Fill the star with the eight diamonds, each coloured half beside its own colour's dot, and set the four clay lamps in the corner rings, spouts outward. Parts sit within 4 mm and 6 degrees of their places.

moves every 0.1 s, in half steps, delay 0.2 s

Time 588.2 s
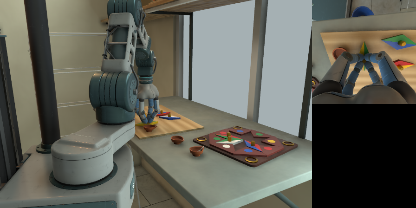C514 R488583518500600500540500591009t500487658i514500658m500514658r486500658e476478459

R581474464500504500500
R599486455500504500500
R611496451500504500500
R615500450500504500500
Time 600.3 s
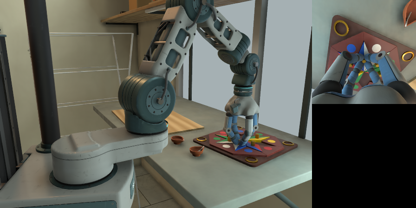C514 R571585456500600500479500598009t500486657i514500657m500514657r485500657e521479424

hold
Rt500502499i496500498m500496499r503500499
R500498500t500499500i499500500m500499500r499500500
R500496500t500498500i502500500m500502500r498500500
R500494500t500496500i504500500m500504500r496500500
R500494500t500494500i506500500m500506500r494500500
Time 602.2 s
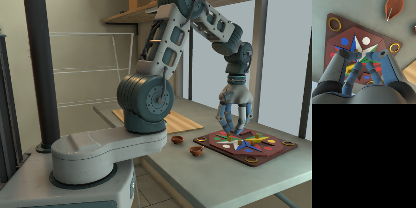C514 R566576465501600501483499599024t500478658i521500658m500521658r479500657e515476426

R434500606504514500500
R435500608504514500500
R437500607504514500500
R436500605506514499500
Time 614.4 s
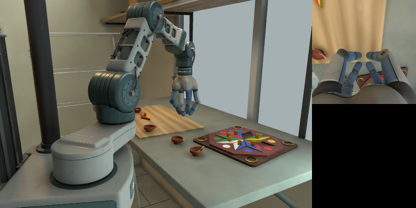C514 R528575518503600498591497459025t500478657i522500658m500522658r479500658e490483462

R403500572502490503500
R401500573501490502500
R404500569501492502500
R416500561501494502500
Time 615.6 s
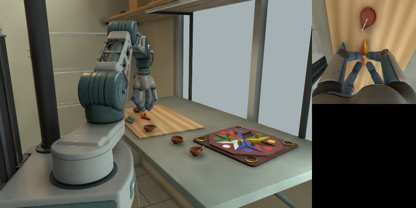C514 R485579550500600500596500472025t500478657i522500658m500522658r479500658e471495481

hold
hold
R502510499t500505500i494500500m500494500r505500500
R503520501
R501524502t500505500i494500500m500494500r505500500
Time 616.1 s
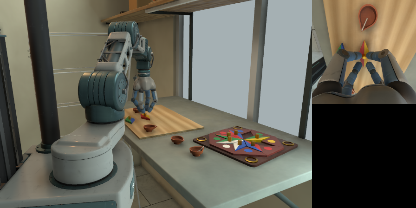C514 R485580549500600500596500472025t500478657i522500658m500522658r479500658e471496481

R501518502t500505500i494500499m500494499r505500500
R500512500t500505500i494500499m500494499r505500500
R500508500t500501500i497500500m500499500r501500500
Rt500503498i495500497m500495497r506500497
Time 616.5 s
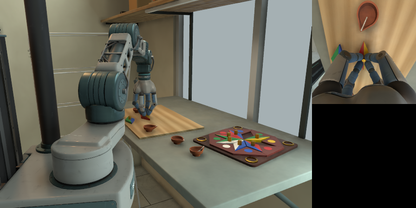C514 R485584550500600500596500472012t500484658i515500658m500515658r484500658e472497482

Rt500505496i492500495m500491495r509500494
Rt500505497r509500495
Rm500492496
hold
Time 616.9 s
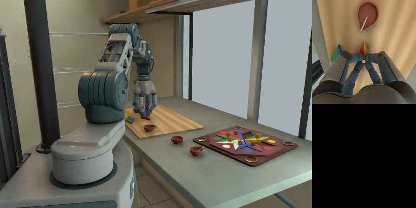C514 R485585550500600500596500472010t500485657i514500657m500514657r485500658e472498483

R500496500
R500486500
R504474495
R513464487500498500500
R529460475500496500500
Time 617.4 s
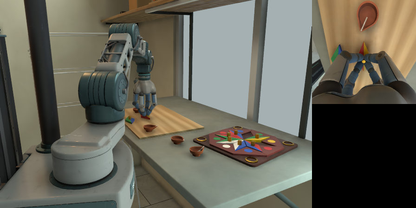C514 R485584550500600500596500472009t500485657i514500657m500514657r485500657e472497482

R549462461500494500500
R569472444500490500500
R583486432500488500500
R592496424498488501500e540470454
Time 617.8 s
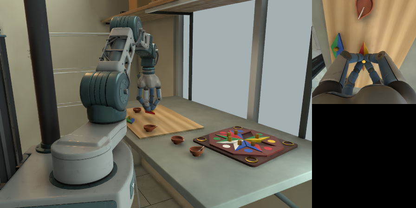C514 R493576544500600500597500475009t500485657i514500657m500514657r485500657e474492477

R593500422498488501500
R593500422500488500500
R593500422500488500500
R594500421498488501500
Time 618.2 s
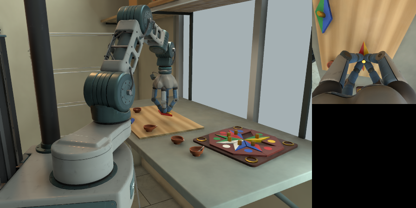C514 R511575528500600500599500484009t500485657i514500657m500514657r485500657e483485467

R593500422497486499500
R594500423499488498500
R594500423500488500500
R593498422500488500500
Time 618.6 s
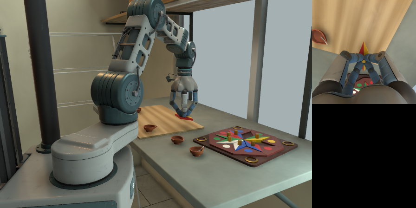C514 R531575511500600500600500494009t500485657i513500657m500514657r485500657e492481458

R593498422500488500500
R591500423499488498500
R594500423497488499500
R594500423498488501500
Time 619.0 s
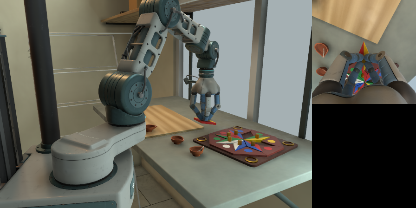C514 R550575495500600500600500502009t500485657i513500657m500514657r485500657e502480449

R593500422500488500500
R593500422502488499500
R594500423500488500500
R587502428500488500500
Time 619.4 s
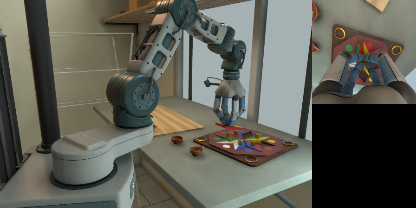C514 R570575478500600500599500512009t500485657i513500657m500514657r485500657e514482442

R574506438499490498500
R556512454499492498500
R536520471
R520524483500498500500
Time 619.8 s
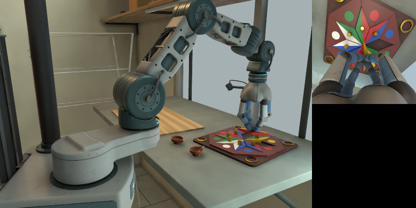C514 R587576464500600500598500520009t500485657i513500657m500514657r485500657e525485434

R507522493
R502518499
R498512501
R498506501
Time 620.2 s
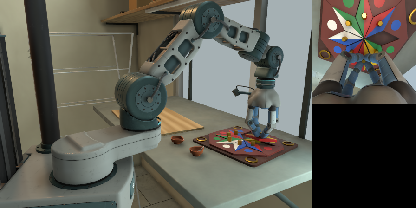C514 R591581461499600500598501521009t500485657i513500657m500514657r485500657e530488433

hold
Rt500504498i494500497m499492496
hold
hold
R502504499500498500500
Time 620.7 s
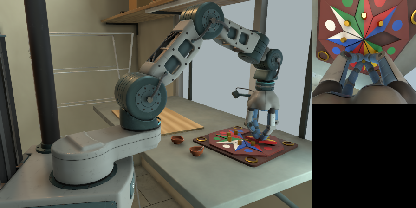C514 R591582461500600500598500521009t500485657i514500657m500514657r485500657e530489433

R502508499
R502514499
R500514500
R500512500
R500508500
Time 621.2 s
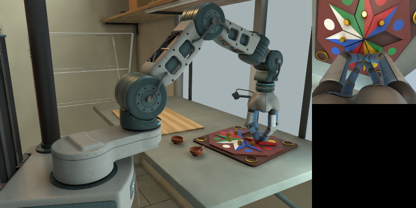C514 R591584461500600500598500522009t500485657i514500657m500514657r485500657e531489433

Rm499492496
R500502500m499492496
Rm499492496
Rm499492496
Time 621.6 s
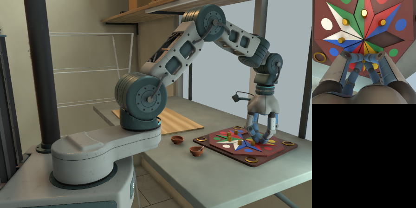C514 R591585461500600500598500522009t500485657i514500657m500514657r485500657e532490433

Rm499492496
Rt500502499i497500499m499496498r504500498
R500498500t500501500i501500500m500501500r500500501
R500496500t500498500i502500500m500502500r498500500
R500494500t500496500i504500500m500504500r496500500
R500494500t500494500i506500500m500506500r495500499
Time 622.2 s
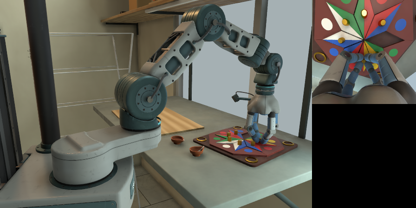C514 R591585461500600500598500522011t500485657i515500658m500515658r484500658e532490433

hold
hold
hold
Ri501500500
